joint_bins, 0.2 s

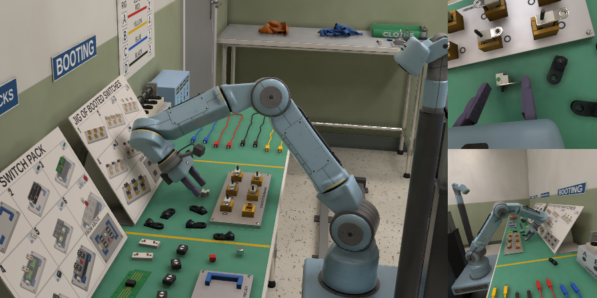R joints 13 33 28 85 -54 135 -32, 476 48 29, -67 0 -74, 1 100 0, 56. Torso joints 236. Base. Camera 195 1543 730, 13 -92 -36, -99 -15 2

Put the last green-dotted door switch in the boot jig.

129 129 126 131 134 120 134 198 128 128 128 128
